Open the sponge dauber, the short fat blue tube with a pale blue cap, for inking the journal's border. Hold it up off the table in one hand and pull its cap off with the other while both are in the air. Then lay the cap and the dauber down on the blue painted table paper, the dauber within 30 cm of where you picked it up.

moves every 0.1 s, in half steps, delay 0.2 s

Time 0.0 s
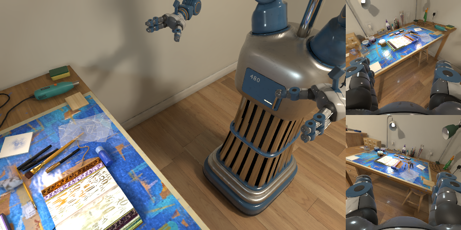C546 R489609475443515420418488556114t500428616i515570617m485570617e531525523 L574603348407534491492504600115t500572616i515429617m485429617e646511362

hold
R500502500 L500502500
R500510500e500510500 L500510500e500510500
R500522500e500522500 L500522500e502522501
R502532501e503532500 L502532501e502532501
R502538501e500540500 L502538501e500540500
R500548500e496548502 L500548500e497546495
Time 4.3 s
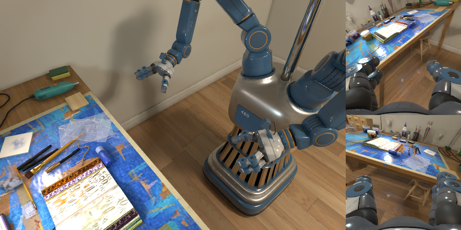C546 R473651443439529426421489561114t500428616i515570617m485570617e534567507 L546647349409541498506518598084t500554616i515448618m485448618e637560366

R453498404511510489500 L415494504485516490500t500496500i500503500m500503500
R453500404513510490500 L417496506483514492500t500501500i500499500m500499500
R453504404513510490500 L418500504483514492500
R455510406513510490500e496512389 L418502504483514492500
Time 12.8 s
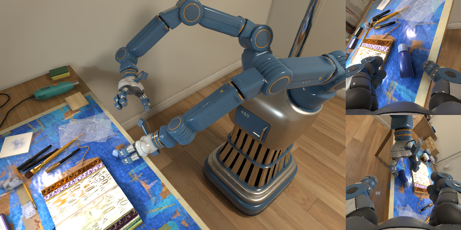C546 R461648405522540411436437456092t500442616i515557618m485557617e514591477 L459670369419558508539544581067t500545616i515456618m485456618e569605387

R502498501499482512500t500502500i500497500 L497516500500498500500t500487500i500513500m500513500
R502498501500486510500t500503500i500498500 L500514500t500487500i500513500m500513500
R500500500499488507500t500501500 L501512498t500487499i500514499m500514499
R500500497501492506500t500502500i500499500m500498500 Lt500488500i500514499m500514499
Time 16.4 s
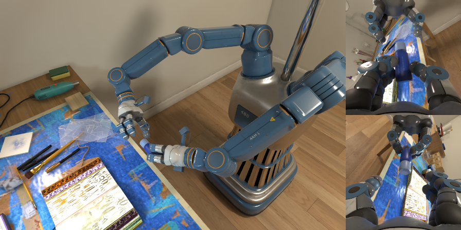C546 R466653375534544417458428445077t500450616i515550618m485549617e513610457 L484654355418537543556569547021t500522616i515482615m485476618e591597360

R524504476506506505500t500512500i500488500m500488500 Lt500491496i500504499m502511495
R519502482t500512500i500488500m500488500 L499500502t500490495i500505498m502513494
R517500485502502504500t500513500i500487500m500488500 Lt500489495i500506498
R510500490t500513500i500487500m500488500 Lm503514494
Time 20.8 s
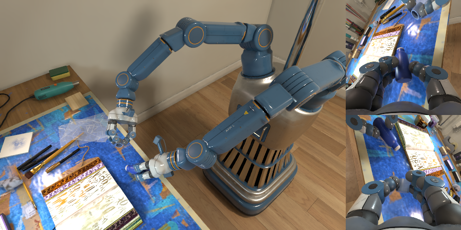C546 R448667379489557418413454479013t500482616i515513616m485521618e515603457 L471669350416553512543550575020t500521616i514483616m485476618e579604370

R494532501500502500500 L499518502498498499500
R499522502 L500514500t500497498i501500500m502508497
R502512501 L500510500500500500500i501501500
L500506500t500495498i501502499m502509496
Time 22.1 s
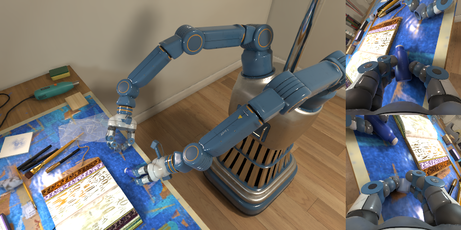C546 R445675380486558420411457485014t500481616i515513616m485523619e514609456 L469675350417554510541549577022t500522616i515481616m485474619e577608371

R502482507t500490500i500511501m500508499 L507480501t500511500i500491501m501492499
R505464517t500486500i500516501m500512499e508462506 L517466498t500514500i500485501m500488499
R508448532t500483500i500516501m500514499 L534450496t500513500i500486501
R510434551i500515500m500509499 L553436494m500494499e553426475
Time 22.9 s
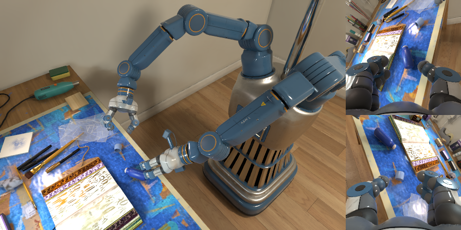C546 R447660392486558420411457485052t500462616i515535617m485537617e517593463 L482659348417554510541549577053t500539616i515464617m485463617e588591366

R504484524 L524484496
R503492510 L508494499
hold
hold
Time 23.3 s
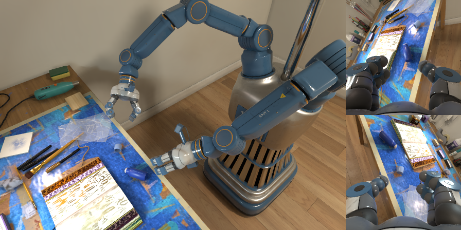C546 R449654400486558420411457485054t500461616i515537617m485537618e519585469 L490653347417554510541549577054t500539616i515463617m485463617e596582365

hold
hold
R500500500 L502500501
hold
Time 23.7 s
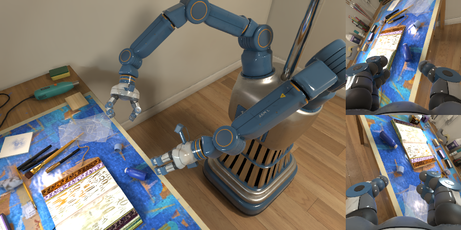C546 R449654400486558420411457485054t500461616i515537617m485537618e519585469 L490653347417555510541549577054t500539616i515463617m485462617e596582365

hold
hold
hold
hold
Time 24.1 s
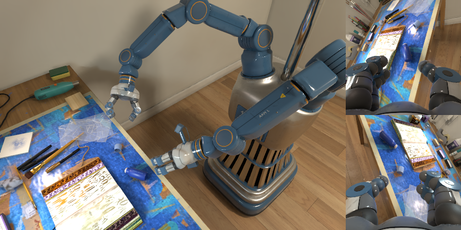C546 R449654399486558420411458485054t500461616i515537617m485537618e519585469 L490653348417555510541549577054t500539616i515463617m485462617e596582365

done
